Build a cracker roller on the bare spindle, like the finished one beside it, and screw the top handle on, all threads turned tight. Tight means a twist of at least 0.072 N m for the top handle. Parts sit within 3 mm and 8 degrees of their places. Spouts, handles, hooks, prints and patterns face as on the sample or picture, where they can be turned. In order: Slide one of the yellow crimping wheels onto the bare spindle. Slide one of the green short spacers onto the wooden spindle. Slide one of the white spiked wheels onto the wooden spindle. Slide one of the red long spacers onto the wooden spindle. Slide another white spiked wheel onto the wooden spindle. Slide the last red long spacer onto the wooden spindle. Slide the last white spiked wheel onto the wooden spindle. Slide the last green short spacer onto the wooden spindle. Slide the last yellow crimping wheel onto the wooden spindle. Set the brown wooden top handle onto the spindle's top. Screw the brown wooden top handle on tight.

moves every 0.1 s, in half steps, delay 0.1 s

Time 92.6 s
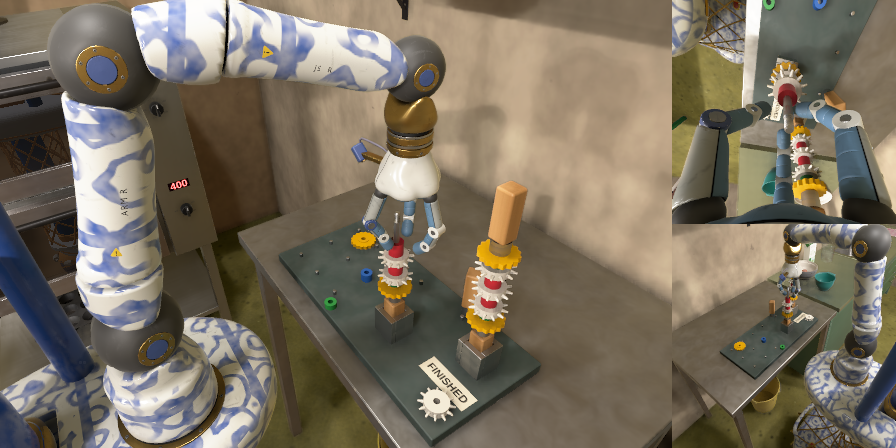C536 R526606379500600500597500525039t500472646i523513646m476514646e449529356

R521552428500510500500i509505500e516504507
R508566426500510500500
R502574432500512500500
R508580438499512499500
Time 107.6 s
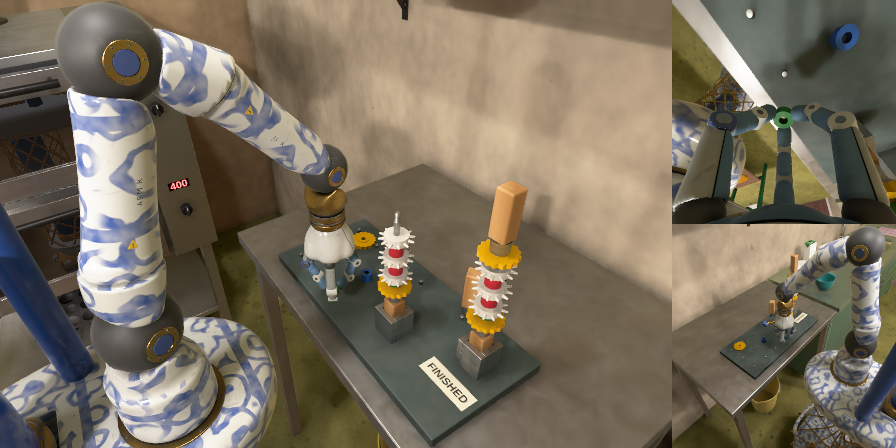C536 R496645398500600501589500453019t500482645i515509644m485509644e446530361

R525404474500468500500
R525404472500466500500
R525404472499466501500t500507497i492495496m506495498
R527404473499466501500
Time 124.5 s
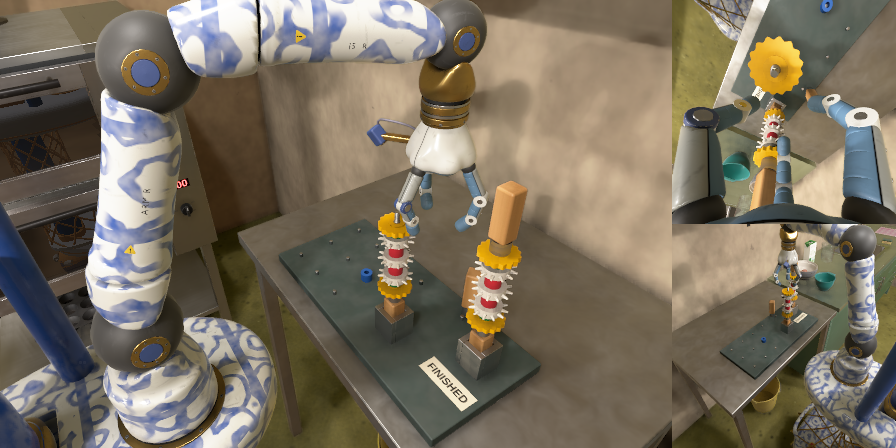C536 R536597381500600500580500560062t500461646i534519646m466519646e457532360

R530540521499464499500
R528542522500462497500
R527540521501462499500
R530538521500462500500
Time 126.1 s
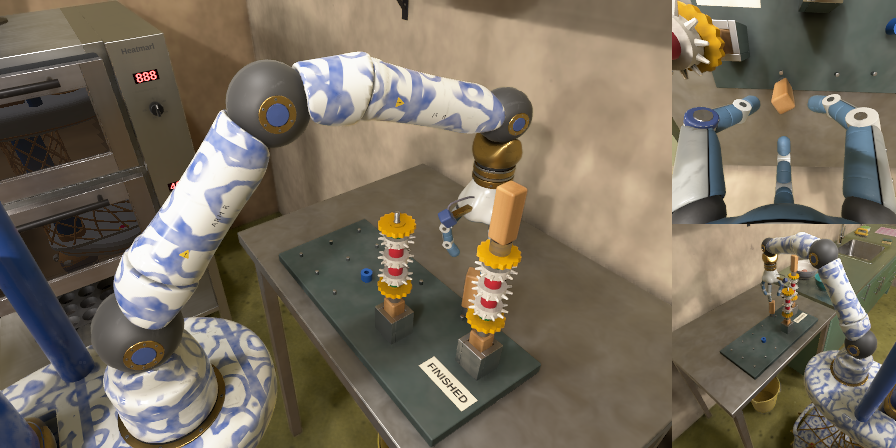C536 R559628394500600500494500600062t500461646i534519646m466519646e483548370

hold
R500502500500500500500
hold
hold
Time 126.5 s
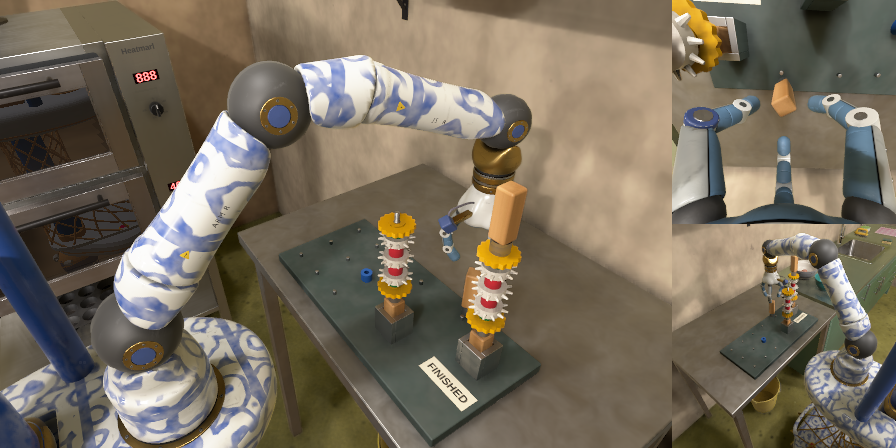C536 R559630393500600500493500600062t500461646i534519646m466519646e483548370

hold
R499514499t500504500i496498500m504498500
R499528496
R499536496500502500500t500504500i496498500m504498500
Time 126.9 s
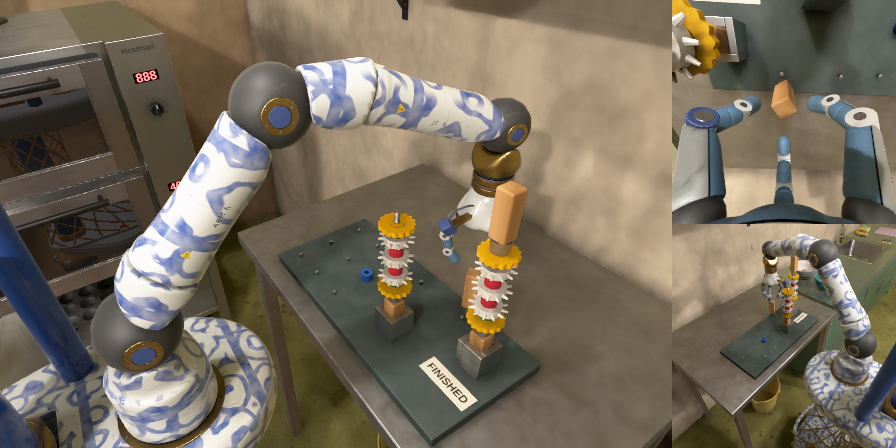C536 R559632393500600500493500600058t500463646i532519646m468518646e484548370

R499538496t500501500i499499500m501499500
R497542497500502500500t500504499i494496498m506497498
R499540499t500500501i499500500m501500500
R500540500t500504499i495497499m505497499
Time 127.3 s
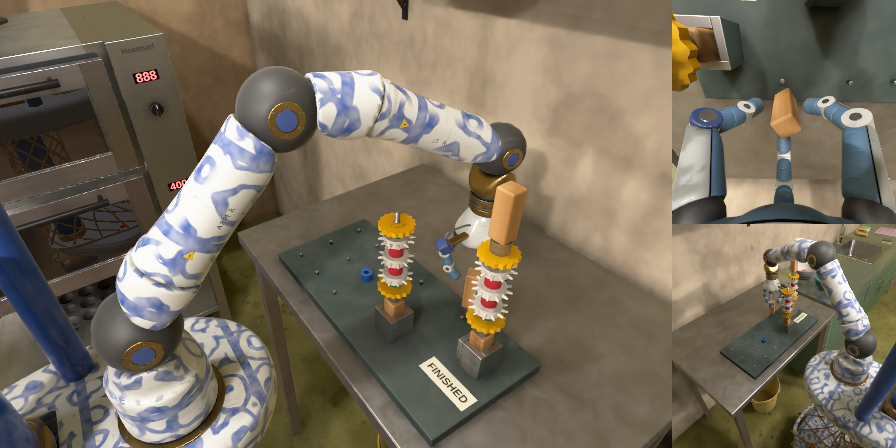C536 R559641392500600500495500600048t500467646i527516646m473516645e485550371

R500538500t500501500i501501501m499500501
R500530500t500503500i497498500m503498500
R500520500t500499501i502501501m498501501
R500510500
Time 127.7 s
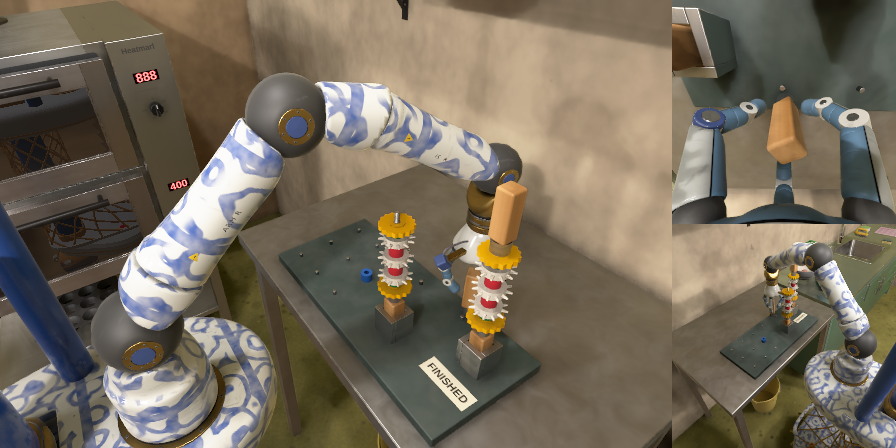C536 R559648392500600500495500600044t500469646i526515646m474515646e487552372

hold
hold
Rt500503500i498499500m502499500
Rt500509500i493496500m507496500
Rt500512500i490494500m510494500
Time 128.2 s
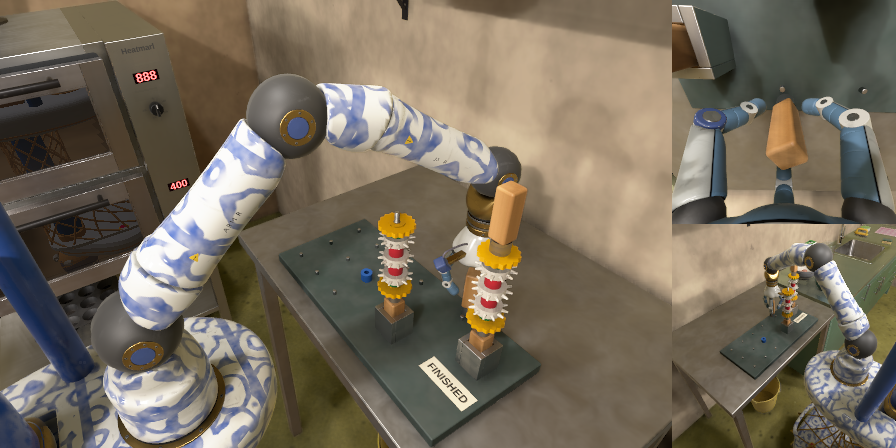C536 R559649392500600500495500600045t500470647i527516647m473515646e488552372

Rt500512500i490494500m510494500
Rt500501499i498499499m502499499
Rt500505496i493496495m509495495
Rt500512493i485491491m517490490
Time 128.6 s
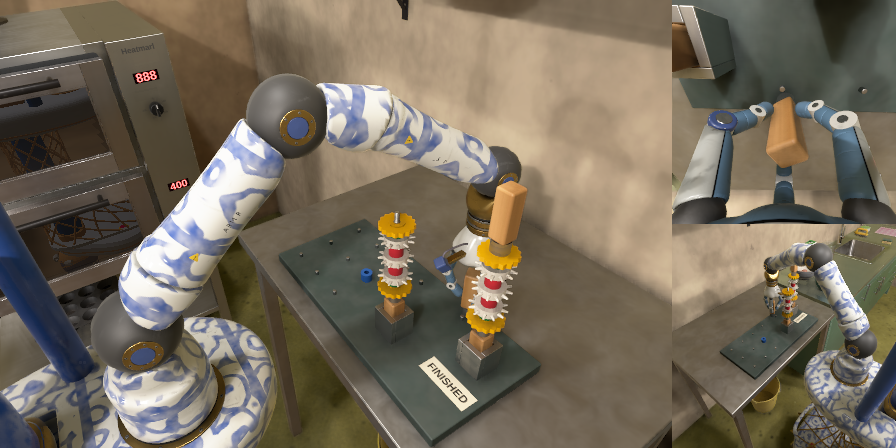C536 R559649392500600500495500600031t500477647i520512647m479513647e488552372

Rt500515493i483490490m519489489
R500496500t500511496i487493494m514491493
R500486500t500510495i488494494
R499474499
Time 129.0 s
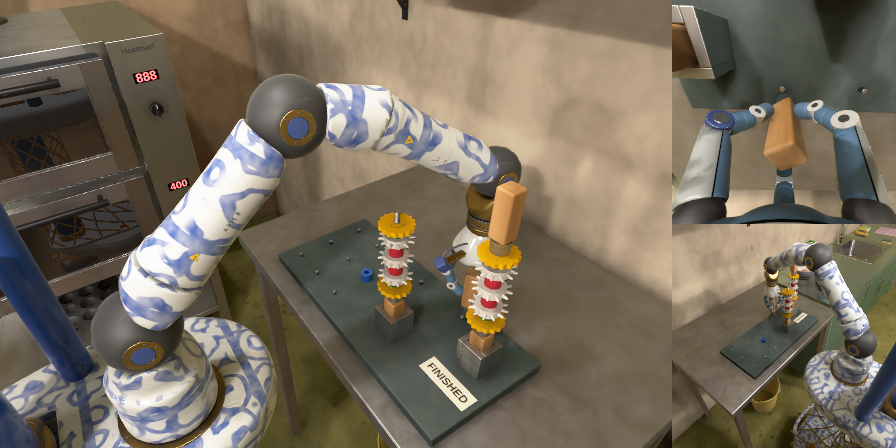C536 R559648392500600500495500600028t500478646i519510645m481512645e488552372

R493458499500494500500t500511495
R487442499500484500500t500512495i487494494m514490492
R482432499500476500500t500513494i484492492m517488490
R477426497500470500500t500515493i482491491m519487489
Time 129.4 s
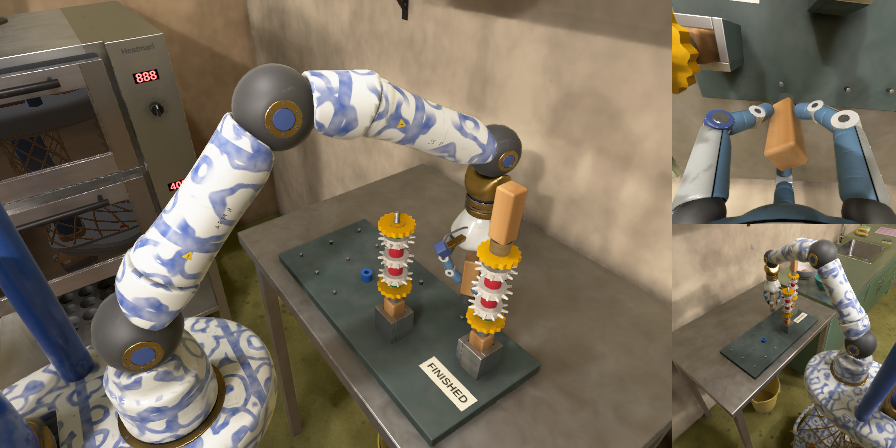C536 R557638392500600500487500599028t500478645i518510645m480512645e484549370

R473418496500466500500t500516493i481490490m520486488e462468488
R469412497500464500500
R470410499500464500500
R470410496500466503500
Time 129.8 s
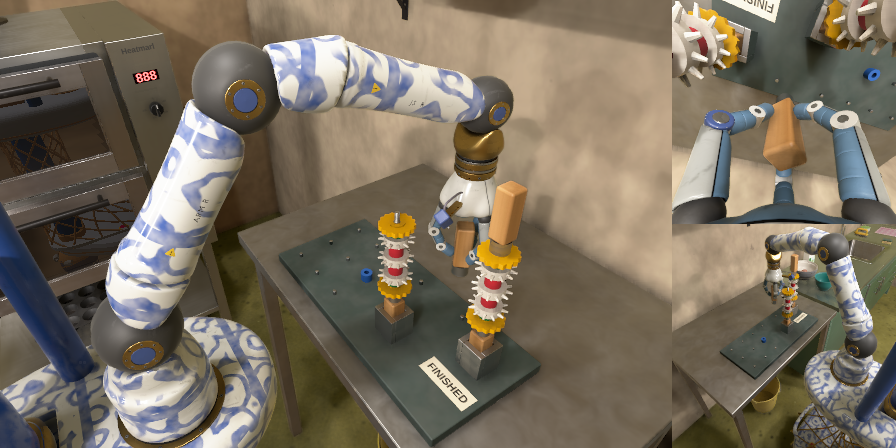C536 R551620392501600500462500592027t500478645i518510645m480511645e476541367

R466414495500466503500
R463418492500464500500
R459420490500464500500
R457422489499464501500
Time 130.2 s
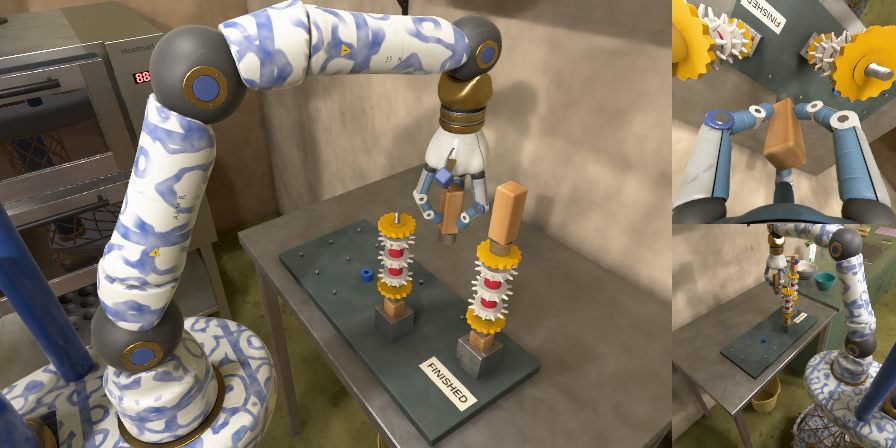C536 R543601390501600500438500579027t500478645i518510645m480511645e468536362

R456426488499466501500
R453434488500468500500
R449448486500470500500
R448460485500474503500
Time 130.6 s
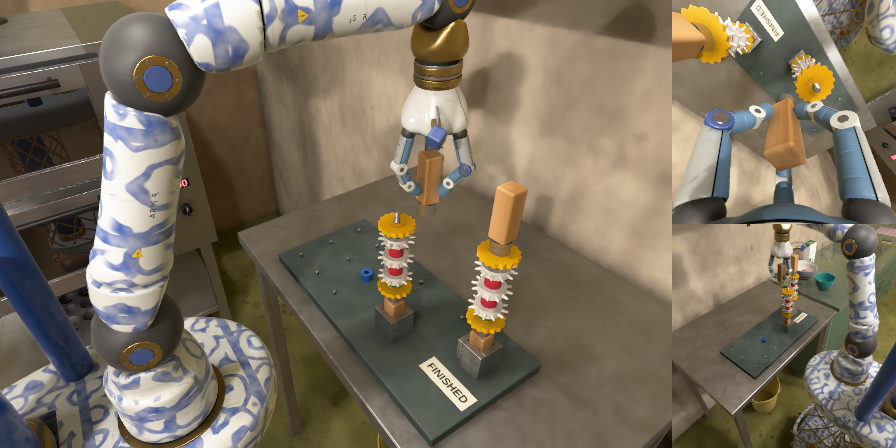C536 R533586388501600500420501561027t500478645i518510645m480511645e459532358

R453474488500480503500t500516492i483490491m520486488
R463486489499484501500
R474498492499488501500
R484504496
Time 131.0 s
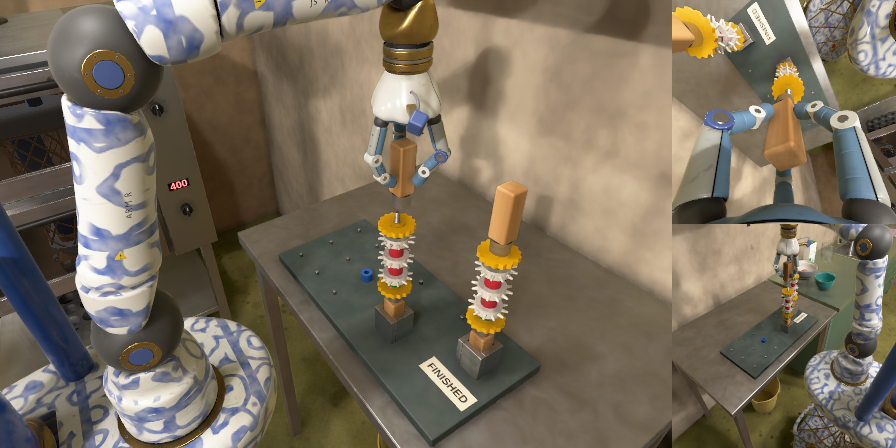C536 R524581385500600500412500548027t500478645i518510645m480511645e450529354

R494504497500498500500
hold
R500500500
hold
hold
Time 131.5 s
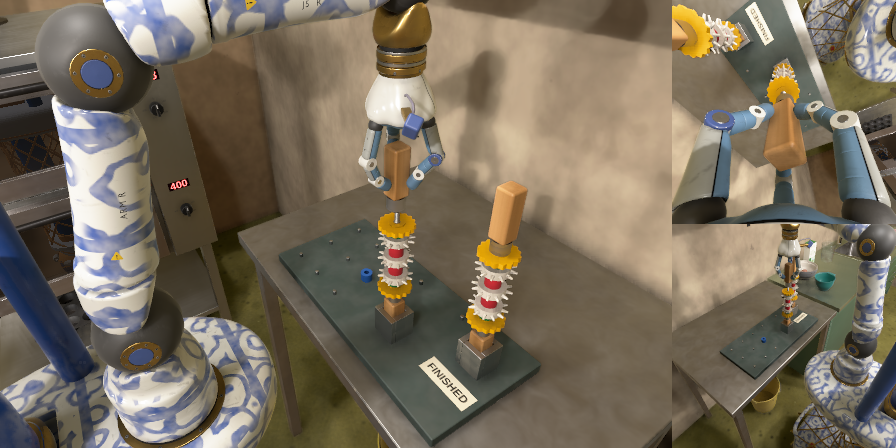C536 R522582385500600500411500546027t500478645i518510645m480511645e448529353

R501502499
R504504499
R506508497
R503508497
R500508500m520485487
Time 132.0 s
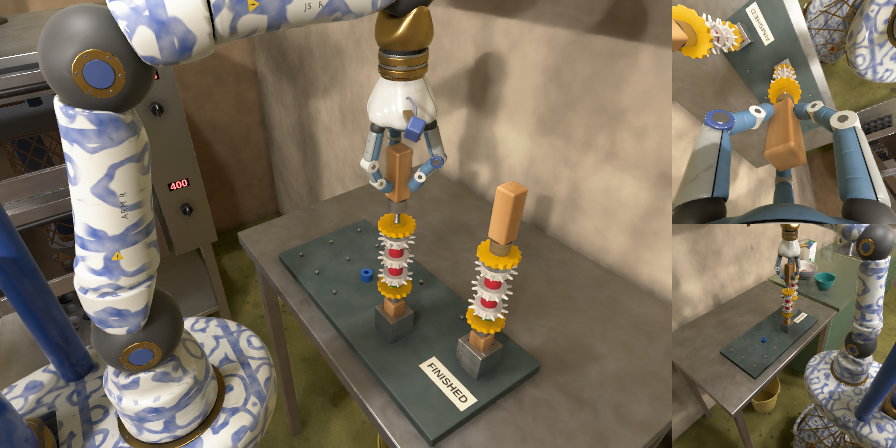C536 R523583384500600500411500546027t500478645i518510645m480511645e448529353

R500508500
R500510500
R500510500
R500510500
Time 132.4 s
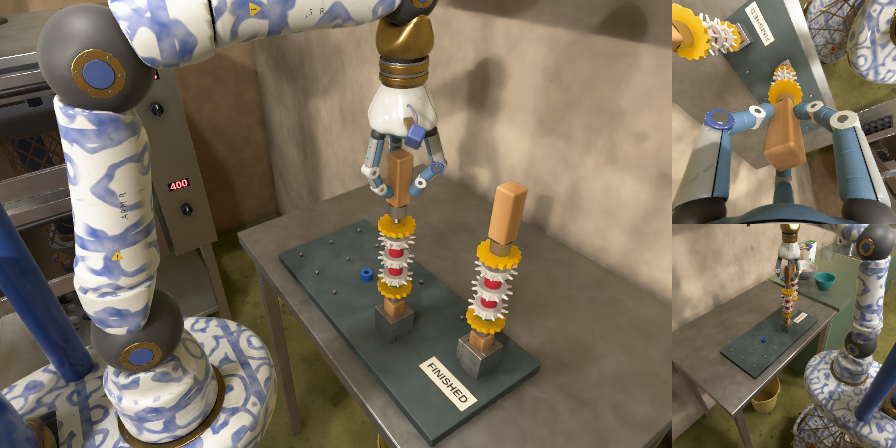C536 R523585384500600500411500547027t500478645i518510645m480511645e448529353

R500508500
R500506500
R500504500
R500500500
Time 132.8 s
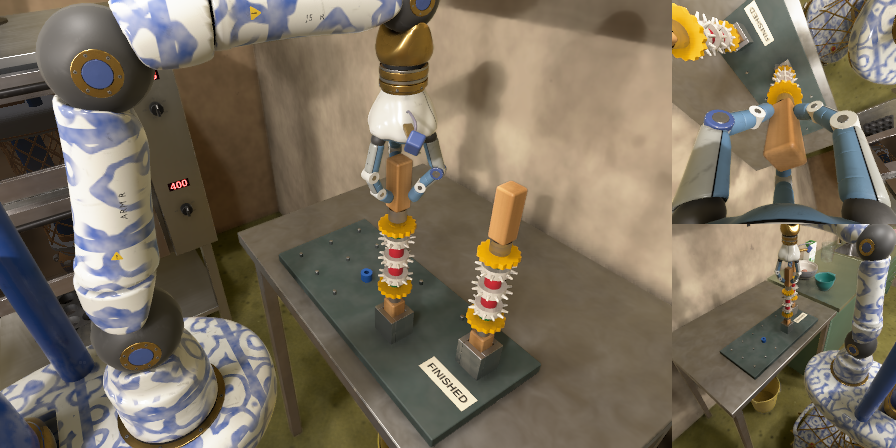C536 R523587384500600500411500547027t500478645i518510645m480511645e448529353

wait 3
Rt499517492i484490491m520485487
hold
R500500500500504500500
R500500500500518500500
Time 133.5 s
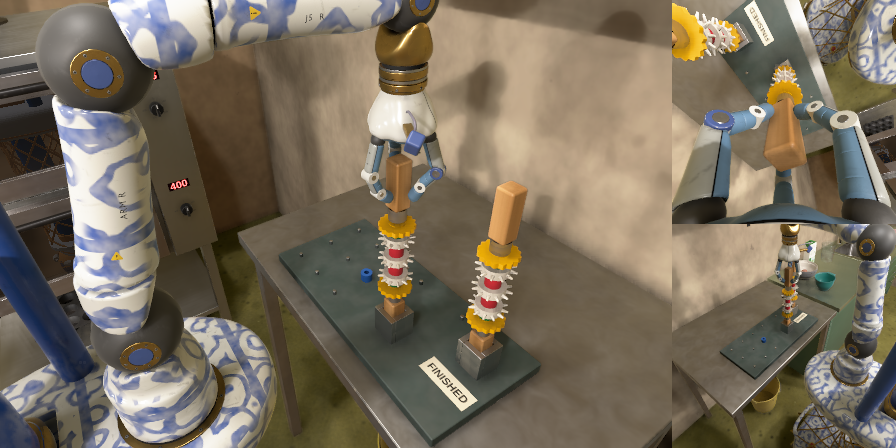C536 R523587384500600500411500547027t500478645i518510645m480511645e448529353

R500500500500536500500
R501500499501556501500
R501500499501572501500t499517492i485491492m520484487
R500500500500588500500
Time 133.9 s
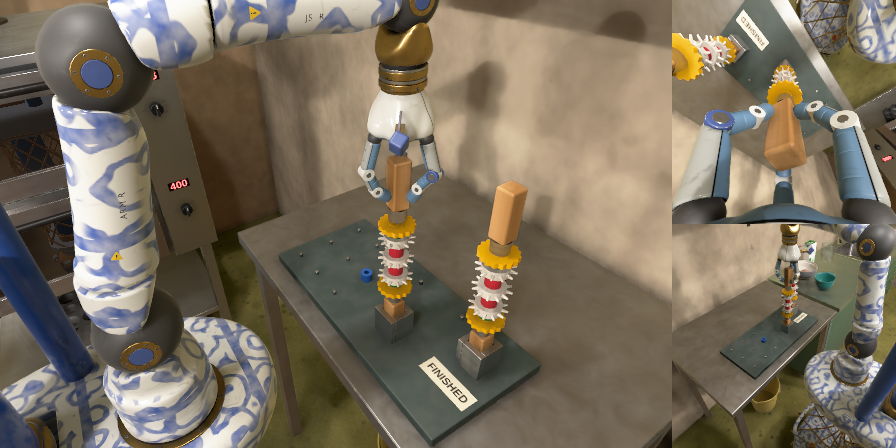C536 R523587384500600500427500568027t500478645i518510645m480511645e448529353

R499500501500598500500
R500500500500602500500
R501500499500604500500
R501500501500604500500
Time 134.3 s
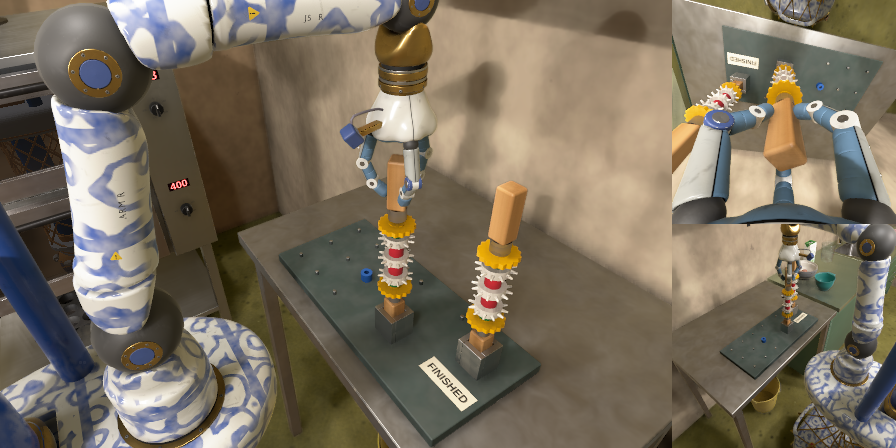C536 R523587384500600500489500599027t500478645i518510645m480511645e448529353

R501500501500604500500
R500500500501604501500
R500500500501604501500
R500500500500604500500
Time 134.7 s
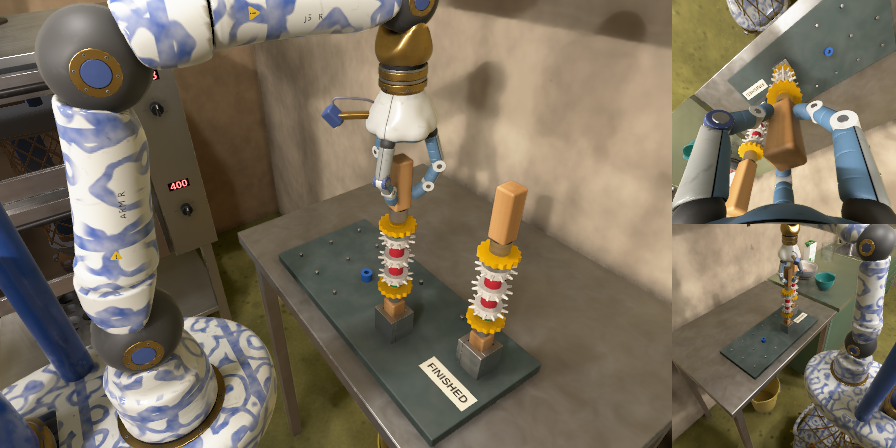C536 R523587384500600500563500578027t500478645i518510645m480511645e448529354

R500500500500602500500
R500500500500602500500
R501500499500604500500
R501500499500604500500
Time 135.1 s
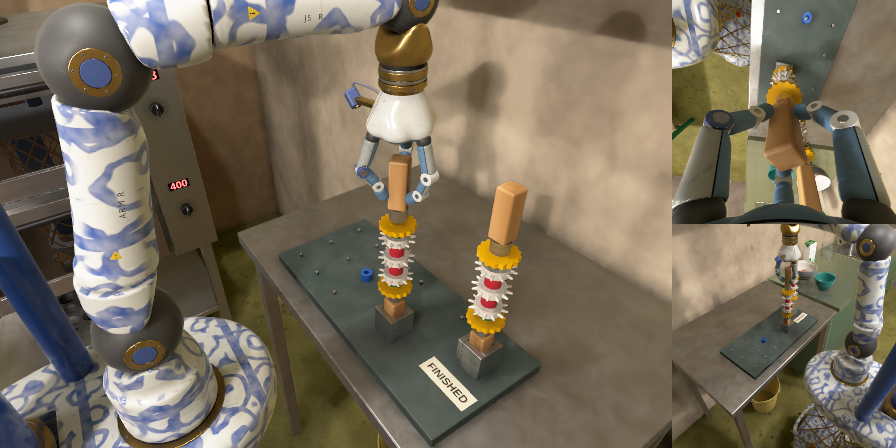C536 R523587384500600500599500512027t500478645i518510645m480511645e448529354

R500500500500604500500
R501500501500604500500
R500500500500604500500
R500500500500604500500t499517492i486491493m521484486
